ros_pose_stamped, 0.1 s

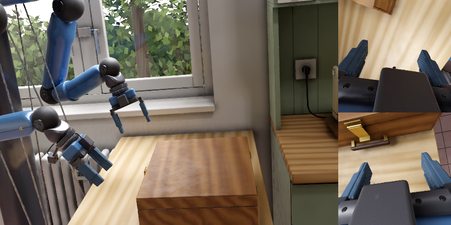R 346 -178 154, 62 14 -77, 22 -98 0, 94. L 305 166 183, 36 -10 -93, -88 -36 -31, 94. Base. Camera 943 -1198 659, -33 90 -28, 94 32 -10
right_pose: {position: {x: 0.3457, y: -0.1779, z: 0.1539}, orientation: {x: -0.935, y: -0.102, z: -0.338, w: 0.038}}
right_gripper: {position: 0.0937}
left_pose: {position: {x: 0.3054, y: 0.1660, z: 0.1832}, orientation: {x: -0.806, y: 0.560, z: -0.182, w: 0.064}}
left_gripper: {position: 0.0940}
base: {forward: 0.0000, left: 0.0000, turn_left: 0.000}

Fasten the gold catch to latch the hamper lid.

finished: true
